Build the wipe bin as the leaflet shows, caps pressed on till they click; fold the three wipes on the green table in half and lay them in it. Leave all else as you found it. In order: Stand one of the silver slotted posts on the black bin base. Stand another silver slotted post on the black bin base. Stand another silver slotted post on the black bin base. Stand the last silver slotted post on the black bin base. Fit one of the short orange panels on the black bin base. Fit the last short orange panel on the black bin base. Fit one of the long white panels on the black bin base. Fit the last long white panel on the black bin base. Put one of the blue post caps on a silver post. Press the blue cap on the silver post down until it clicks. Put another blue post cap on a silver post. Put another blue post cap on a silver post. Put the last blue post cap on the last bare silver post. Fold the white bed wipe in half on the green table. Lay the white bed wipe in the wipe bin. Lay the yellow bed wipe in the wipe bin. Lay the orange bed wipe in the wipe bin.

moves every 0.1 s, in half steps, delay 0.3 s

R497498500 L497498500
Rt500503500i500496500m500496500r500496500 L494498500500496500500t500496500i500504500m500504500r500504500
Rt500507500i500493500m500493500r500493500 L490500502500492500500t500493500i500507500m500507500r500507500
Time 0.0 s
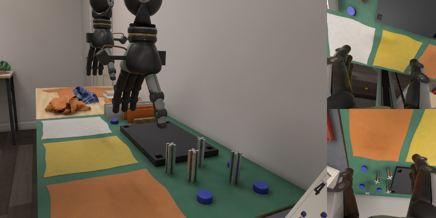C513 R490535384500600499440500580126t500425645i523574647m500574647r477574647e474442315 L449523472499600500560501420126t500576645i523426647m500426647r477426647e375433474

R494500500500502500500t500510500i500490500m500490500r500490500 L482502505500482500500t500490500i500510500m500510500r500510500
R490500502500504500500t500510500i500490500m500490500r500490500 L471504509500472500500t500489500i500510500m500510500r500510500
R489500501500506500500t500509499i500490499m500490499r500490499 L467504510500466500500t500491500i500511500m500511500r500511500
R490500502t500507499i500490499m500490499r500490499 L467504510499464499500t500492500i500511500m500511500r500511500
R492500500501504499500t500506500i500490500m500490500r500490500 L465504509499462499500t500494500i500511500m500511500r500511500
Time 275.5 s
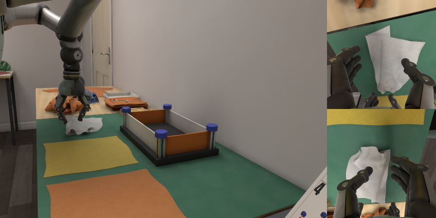C513 R417568484498600498412497453039t500471645i523528646m500527647r477528646e456455433 L404567522497600500598503517092t500555645i523446647m500446647r477446647e355466564

R486520498501490499500 L484518491
R491522498500492500500e499524510 L487524494
R496524499e505532507 L491526495
R497526497501498499500e506534505 L496524496e501522501
R498520496e506530503 L497518497501500499500e493524505
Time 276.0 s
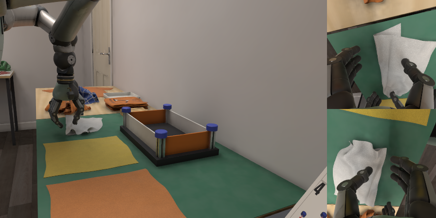C513 R412572484499600499419499442040t500471645i523528646m500528647r477528646e452457437 L399572519498600499599502517092t500555645i523446647m500446647r477446647e353468565

R497510497e507524501 L497510497e493518502
L499504499
hold
R500500497 L500498497
hold
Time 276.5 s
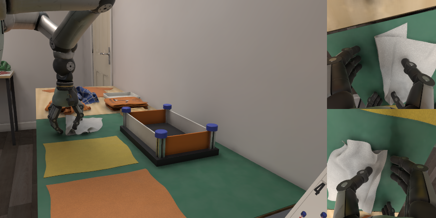C513 R412577484499600499420499440040t500471644i523528646m500528647r477528646e454465438 L398577519499600500599501517092t500555645i523446647m500446647r477446647e352473565

Lt500496500i500501500m500501500r500501500
L497498497499498501500t500493500i500505500m500505500r500504500
L496498496500496503500t500490500i500508500m500508500r500508500
L493498496500494503500t500490500i500510500m500510500r500510500
L493500496500494500500t500503500i500499500m500499500r500499500
L493500496500494500500t500500501i500501500m500501500r500500499
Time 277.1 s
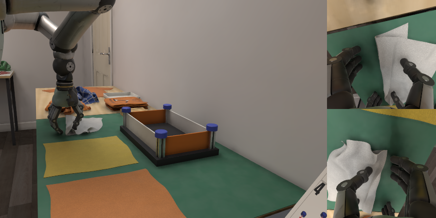C513 R412578484500600499420499440040t500471644i523528646m500528647r477528646e454465438 L398577519498600499598502518085t500551645i523449647m500448647r477448647e352473565

L493498496500494500500t500504500i500502500m500502500r500502500
L494498495500494500500t500499500i500504500m500504500r500505500
L494498495500492500500t500496500i500505500m500505500r500505501
L494498495500492500500t500495500i500504500m500504500r500504500
L494498497500494500500r500503500
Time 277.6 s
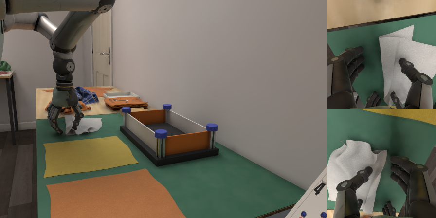C513 R412578484500600499420499440040t500471644i523528646m500528647r477528646e454465438 L396577518497600499597503523078t500549645i523454647m500454647r477454647e352473565

Lt500497500
L497498497t500497500
Li500502500m500502500r500502500
Lt500499500i500501500m500501500r500501500
Lt500499500
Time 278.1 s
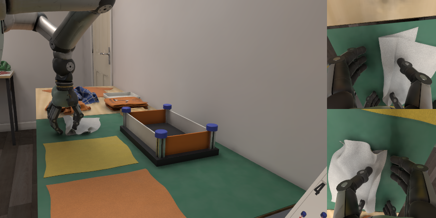C513 R412578484500600499420499440040t500471644i523528646m500528647r477528646e454465438 L395577518497600499596503528069t500545645i523458647m500458647r477458647e350474565

hold
L498500496
L497500497500498503500
L493500496500496503500
L490500496499494501500
L488500495500494500500t500498500
L488500495500494500500
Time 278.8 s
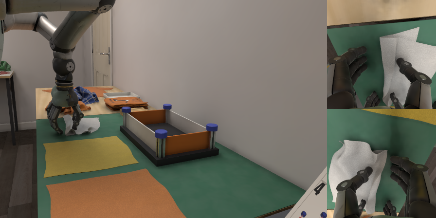C513 R412578484500600499420499440040t500471644i523528646m500528647r477528646e454465438 L394577518497600499596504529067t500544645i523459647m500459647r477459647e351474565

L490500496500494500500
L490500496501494501500t500497499
L490500496500494503500
L488500495499494501500t500497499
L487500496500494500500
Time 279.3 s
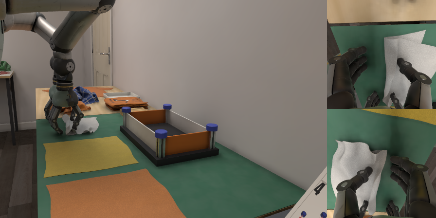C513 R412578484500600499420499440040t500471644i523528646m500528647r477528646e454465438 L392578517497600498594503534067t500544645i523459647m500459647r477459647e348475565

L489500498500496500500
L490500496500496500500t500498500
L490498496500494500500
hold
Lt500499501
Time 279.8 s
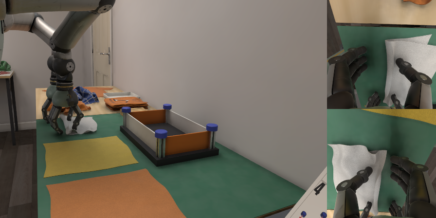C513 R412578484500600499420499440040t500471644i523528646m500528647r477528646e454465438 L389578517497600498592504539065t500542644i523459647m500459647r477459647e346475565

L500500497
Lt500500501
hold
Rt500501500i500499500m500498500r500499500 Lt500498500i500502500m500502500r500502500
R501500499t500504500i500495500m500495500r500495500 L500500497500498503500t500495500i500505500m500505500r500505500
R503500500500504500500t500508500i500492500m500495500 L500500497500496503500t500491500i500508500m500508500r500508500
R504500501t500509500i500496500m500495500r500495500 L499500499500496500500t500488500i500511500m500511500r500511500
R501498501500504500500t500504500i500496500m500495500r500495500 L497500497500496500500t500488500i500512500m500512500r500512500
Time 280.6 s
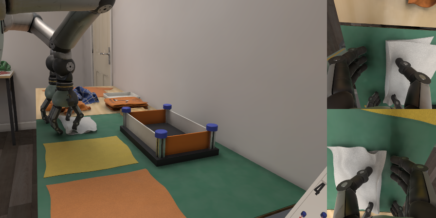C513 R412578484500600499420499440040t500471644i523527646m500528647r477528646e454465438 L388578517497600498591503541064t500541645i523460647m500459647r477460647e345476565

R501498501500504500500t500504500i500496500m500495500r500495500 L497502497499496501500t500488500i500512500m500512500r500512500
R503500500501506501500t500501500i500499500m500499500r500499500 L497502497499494501500t500487500i500512500m500512500r500512500
R503500500t500505499i500498499m500498499r500499499 Lt500499500i500506500m500506500r500506500
R503500500500504500500t500508498i500497499m500496499r500497499 L497502497500496503500t500498499i500502499r500502499
Rt500508498i500496499r500496499 L497502497500494503500t500494498i500503499m500503499r500503499
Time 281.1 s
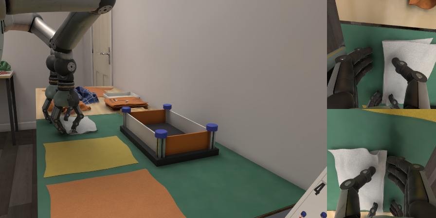C513 R412578484499600499418499443025t500478644i523520646m500520647r477520646e454466438 L389578517497600498590503544041t500532645i523474647m500474647r477474647e345476565

L497502497t500497500i500502500m500502500r500502500
Rt500504499i500497500m500497500r500497500 L497502497500496500500t500495500m500502500
L497500497500494500500t500495500
Rt500500501m500499500 L497502497499494501500
Rt500499501 L497502497499496501500t500495500
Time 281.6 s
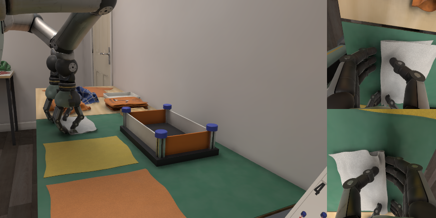C513 R413578485499600499416499445012t500486643i523516645m500516646r477517645e454466438 L389578517497600498588504548028t500527645i523481646m500481647r477481646e345476565

Rt500498501 L497502497499496501500t500497500m500501500
Rt500498501i500500501r500501501 L497502497501496501500t500496499i500503499m500503499r500502499
Rt500498501i500501501 L497502497501496501500t500498500i500501500m500501500r500501500
Rt500498501 L497502497499498501500t500495498i500502499m500502499r500503499
Rm500501501 Lt500492498i500503499m500503499r500503499
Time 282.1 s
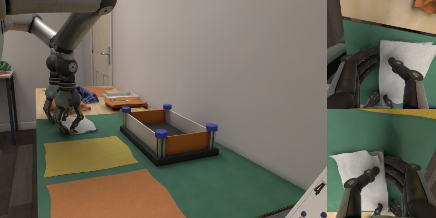C513 R413578485499600499416499445010t500487643i523515645m500514646r477515646e454466438 L389578517497600498586503552025t500524645i523482647m500482647r477482647e344476565

Lt500491497i500504499m500504499r500504499
Lt500493498
Lt500501502i500497501m500497501r500497501
hold
Lt500505503m500496501
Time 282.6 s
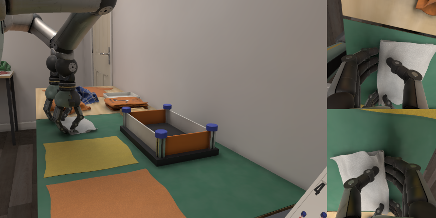C513 R413578485499600499416499445012t500486644i523515646m500515647r477516647e454466438 L389578517497600498585504553015t500518643i523485646m500486646r477485646e344476565

Rt500500501i500499500m500499500r500499500 Lt500502501i500501500m500501500r500501500
Rt500503499i500498499m500497499r500497499 Lt500498501i500505500m500505500r500505500
Rt500505499i500497499m500496499 Lt500497501
Rt500505498i500497499r500497499 Lt500497501i500505500m500505500r500504500
Lt500496500i500505500m500505500r500505500
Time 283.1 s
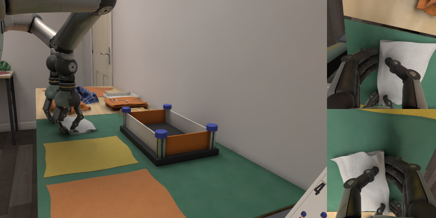C513 R413578485499600499416499445013t500485644i523515646m500515647r477516647e454466438 L388578516497600498585504553016t500517644i523483646m500483646r477483646e344476565

Ri500498500m500498500r500498500 Lt500496500i500505500m500505500r500505500
Lt500495500i500505500m500505500r500505500
Li500505500m500505500r500505500
Rt500502500i500499500r500499500 Lt500501500i500505500m500506500r500505500
Rr500499500 Li500505500m500507499r500505500
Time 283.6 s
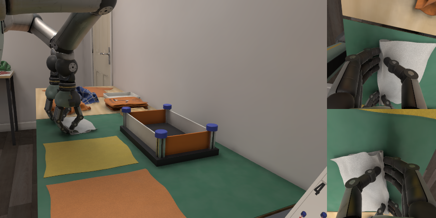C513 R413578485499600499416499445004t500490643i523512645m500512646r477513646e454466438 L389578517497600498585504553005t500513645i523490647m500491647r477490647e344476565

Ri500499500m500498499 Li500506500m500508499r500506500
Rt500502500i500499500r500498500 Lt500496499i500501499m500503498r500501499
Lt500492497i500502498m500504497r500502498
Ri500499500 Lt500490497i500502498m500505497r500502498
Ri500498500m500497500
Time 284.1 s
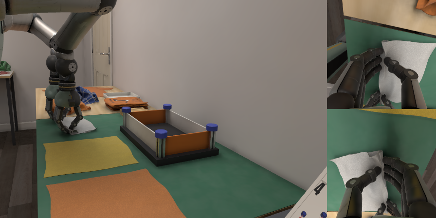C513 R413578485499600499416499445003t500491643i523511646m500511646r477511646e454466438 L388577516497600498585504553003t500515645i523497647m500495648r477497647e344476565

hold
Rt500502499m500497499r500499499
Rm500497499r500498500
Rt500503499
hold
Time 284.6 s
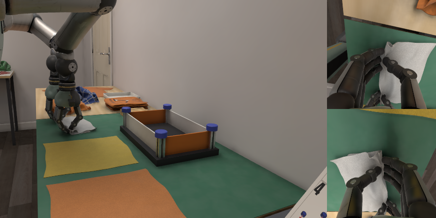C513 R413578485499600499416499445002t500491643i523509646m500511647r477510646e454466438 L388578516497600497585504553001t500511645i523498646m500493647r477497646e344476565

hold
Ri500499500m500496499r500499499
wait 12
R500496497 L499500499
R500494497 L500496500
R501490499 L501492499
R501486499r500499500 L501488499
R501480499 L504482498
R501476499 L507476501501500499500
R506474500i500499500 L509474502
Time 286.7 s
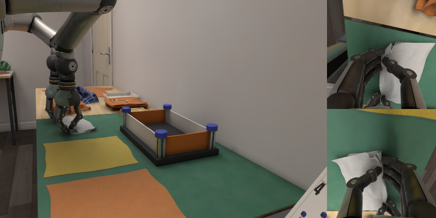C513 R413577485499600499416499445001t500492643i523508646m500510647r477509645e455465437 L389577517497600497585504553000t500510645i523498646m500493647r477497646e344476565

R508474500 L511474502501498499500
R508474500 L513474504
R508474500500502500500t500503500r500499500 L514474505503500500500
R508474500 L514474502
R508474500t500503499 L514472502501500499500
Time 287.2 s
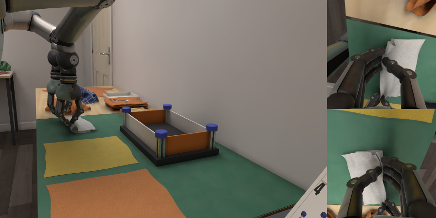C513 R415571485499600499416499445000t500492643i523508646m500510647r477508645e456462436 L391571518498600498584503553000t500510645i523499645m500493647r477498646e343474565

R508474500500502500500t500503499i500499500m500496499r500499500 L513474504
R508474500 L513474504501502499500
R511474499500502500500 L514474502
R511474499500502500500t500503499m500495498r500499500 L516474501500502500500
R511474499501504499500i500499500 L516474503500502500500
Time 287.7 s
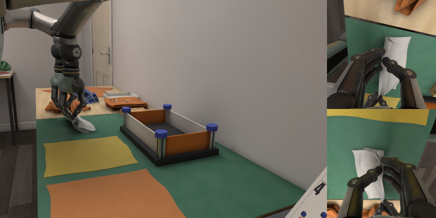C513 R417564486499600499415499447000t500493643i523507646m500511647r477507646e457458433 L395565519499600499584502554000t500510645i523499645m500493647r477498646e344470565

R510474501 L514474502500504500500e506480497
R508474500500502500500 L514474502501504499500e507474495
R510474498500504500500t500504499 L514474502e506478497
R511474499r500499500 L513474501500502500500e506484497
R511474499501502499500 L514474502500504500500e504486498
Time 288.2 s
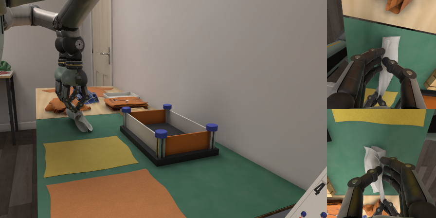C513 R420558487499600500414499449000t500493644i523506646m500510647r477507646e458454431 L399558521499600499586501551000t500510645i523499645m500493647r477498646e346467565

R511474499501504499500i500499500m500494498 L514474502e507480495
R508474500 L514474502501502499500e505472494
R508476500500502500500 L513476501501504499500e505476494
R508478500499502499500m500493498r500499500 L513476501
R507482498 L510482501
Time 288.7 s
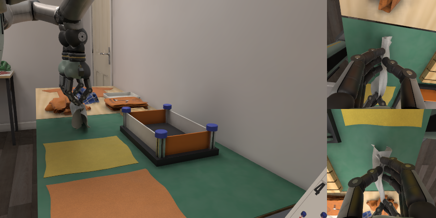C513 R424551487500600500413500451000t500494644i523506646m500511647r477506646e458450428 L403551522499600500587501549000t500510645i523499645m500493647r477498646e347461564

R504486498500502500500 L507486501
R503490497t500504498 L504490501500502500500
R503494497 L501492499
Ri500499499r500499499
hold
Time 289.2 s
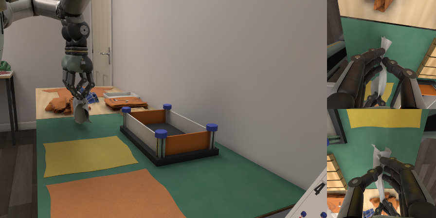C513 R426546488500600500412500453000t500494644i523505646m500511648r477506646e458447427 L406546523500600500588500548000t500510645i523499645m500493647r477498646e348457562

Ri500499500
hold
L500498497
hold
hold
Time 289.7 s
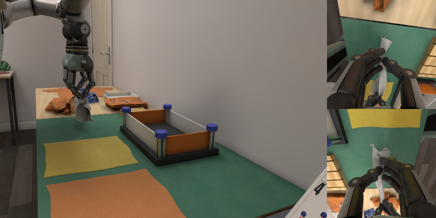C513 R426545488500600500412500453000t500494644i523504645m500511648r477505645e458446426 L407545523500600500588500547000t500510645i523499645m500493647r477498646e348456562

hold
hold
hold
hold
hold
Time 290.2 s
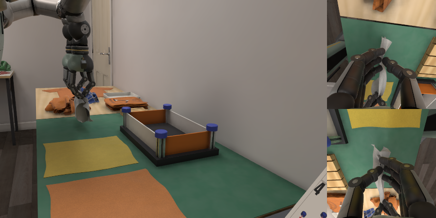C513 R426545488500600500412500453000t500494644i523504646m500511648r477505645e458446426 L407545523500600500588500547000t500510645i523499645m500493647r477498646e349456562

hold
hold
hold
hold
hold
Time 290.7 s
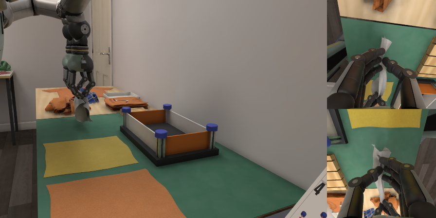C513 R426545488500600500412500453000t500494644i523504646m500511648r477505645e458446426 L407545523500600500588500547000t500510645i523499645m500493647r477498646e349456562

hold
hold
hold
hold
hold
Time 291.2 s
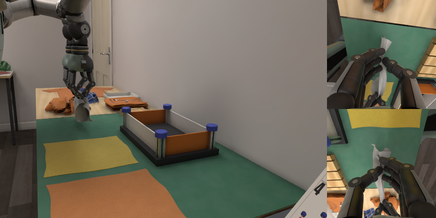C513 R426545488500600500412500453000t500494644i523504646m500511648r477505645e458446426 L407545523500600500588500547000t500510645i523499645m500493647r477498646e349456562

hold
hold
hold
hold
hold
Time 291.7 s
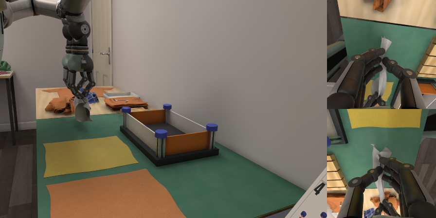C513 R426545488500600500412500453000t500494643i523504646m500511648r477505645e458446426 L407545523500600500588500547000t500510645i523499645m500493647r477498646e349456562

hold
hold
hold
hold
hold
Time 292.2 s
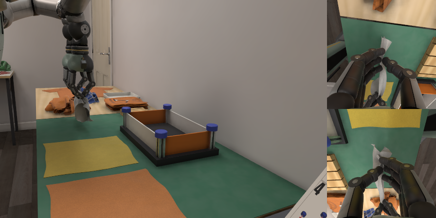C513 R426545488500600500412500453000t500494643i523504646m500511648r477505645e458446426 L407545523500600500588500547000t500510645i523499645m500493647r477498646e349456562

hold
hold
hold
hold
hold
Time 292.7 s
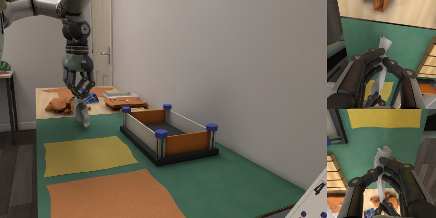C513 R426545488500600500412500453000t500494643i523504646m500511648r477505645e458446426 L407545523500600500588500547000t500510645i523499645m500493647r477498646e349456562

hold
hold
hold
hold
hold
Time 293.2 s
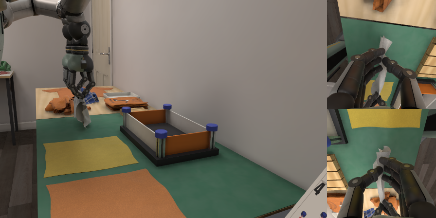C513 R426545488500600500412500453000t500494643i523504646m500511648r477505645e458446426 L407545523500600500588500547000t500510645i523499645m500493647r477498646e349456562

hold
hold
hold
hold
hold
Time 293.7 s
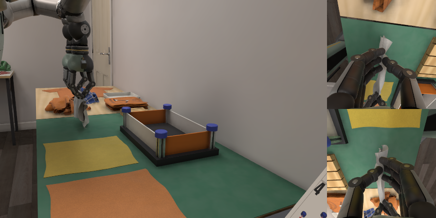C513 R426545488500600500412500453000t500494643i523504646m500511648r477505645e458446426 L407545523500600500588500547000t500510645i523499645m500493647r477498646e349456562

hold
hold
hold
hold
hold
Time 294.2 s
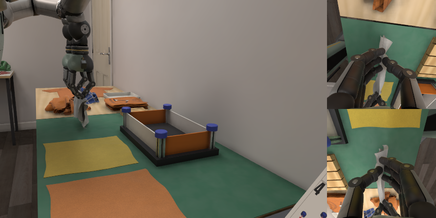C513 R426545488500600500412500453000t500494643i523504646m500511648r477505645e458446426 L407545523500600500588500547000t500510645i523499645m500493647r477498646e349456562

hold
hold
hold
hold
hold
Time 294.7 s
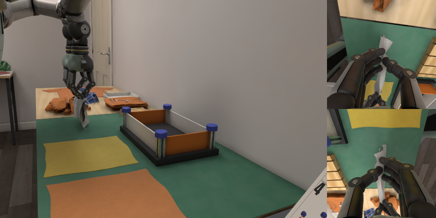C513 R426545488500600500412500453000t500494643i523504646m500511648r477505645e458446426 L407545523500600500588500547000t500510645i523499645m500493647r477498646e349456562

hold
hold
hold
hold
hold
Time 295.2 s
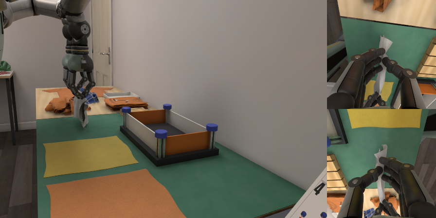C513 R426545488500600500412500453000t500494643i523504646m500511648r477505645e458446426 L407545523500600500588500547000t500510645i523499645m500493647r477498646e349456562

hold
hold
hold
hold
hold
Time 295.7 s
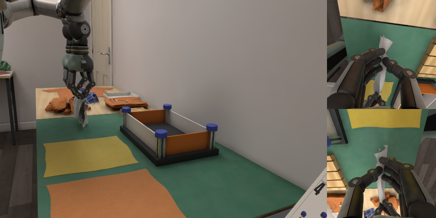C513 R426545488500600500412500453000t500494643i523504646m500511648r477505645e458446426 L407545523500600500588500547000t500510645i523499645m500493647r477498646e349456562

hold
hold
hold
hold
hold
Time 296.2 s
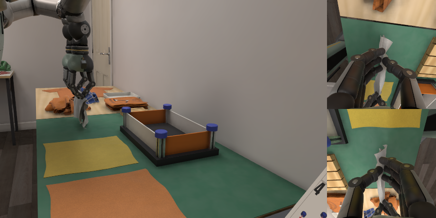C513 R426545488500600500412500453000t500494643i523504646m500511648r477505645e458446426 L407545523500600500588500547000t500510645i523499645m500493647r477498646e349456562

hold
hold
hold
hold
hold
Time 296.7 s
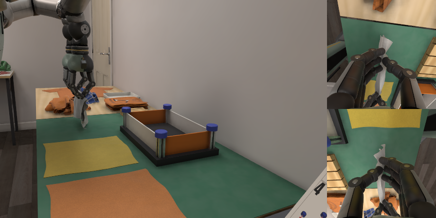C513 R426545488500600500412500453000t500494643i523504646m500511648r477505645e458446426 L407545523500600500588500547000t500510645i523499645m500493647r477498646e349456562

hold
hold
hold
hold
hold
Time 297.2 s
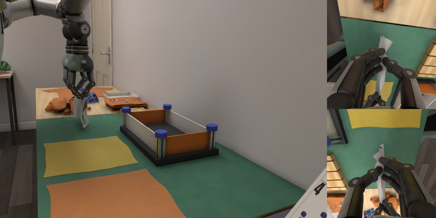C513 R426545488500600500412500453000t500494643i523504646m500511648r477505645e458446426 L407545523500600500588500547000t500510645i523499645m500493647r477498646e349456562

hold
hold
hold
hold
hold
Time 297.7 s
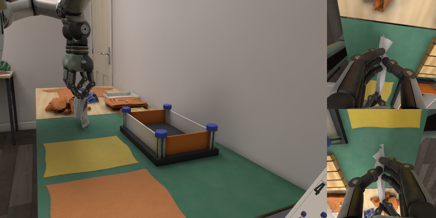C513 R426545488500600500412500453000t500494643i523504646m500511648r477505645e458446426 L407545523500600500588500547000t500510645i523499645m500493647r477498646e349456562

hold
hold
hold
hold
hold
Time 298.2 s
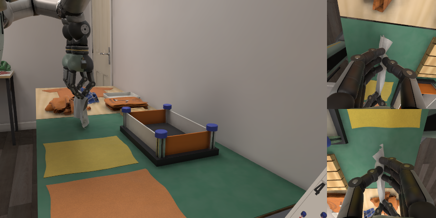C513 R426545488500600500412500453000t500494643i523504646m500511648r477505645e458446426 L407545523500600500588500547000t500510645i523499645m500493647r477498646e349456562

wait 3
R500496497 L500496497
R501494496 L503494497
R504490496 L506490497
R507486495 L510486495e508480494
R513482495e500484492 L513482495e511476491
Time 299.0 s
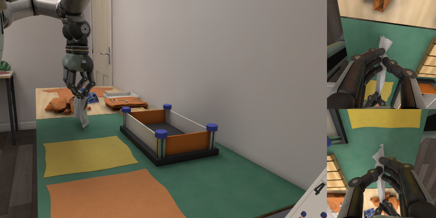C513 R426545488500600500412500453000t500494643i523504646m500511648r477505645e458446426 L407545523500600500588500547000t500510645i523499645m500493647r477498646e349456562

R515480492 L515478492e514474491
R517476491500502500500 L519474493
R521470492 L522470493500502500500
R524466492 L526466492
R525462490500502500500 L529462491e520464483
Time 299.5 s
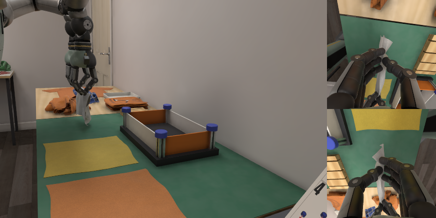C513 R429541487500600500412500453000t500494643i523504646m500511648r477505645e459443424 L410541522500600500588500547000t500510645i523499645m500493647r477498646e351451561

R529458489 L531458490500502500500e521454476
R531458487 L533456490e523458478
R533460487e496468475 L535458488
R535464488500502500500e489460474 L538462488500502500500
R538466485e494468473 L540466485
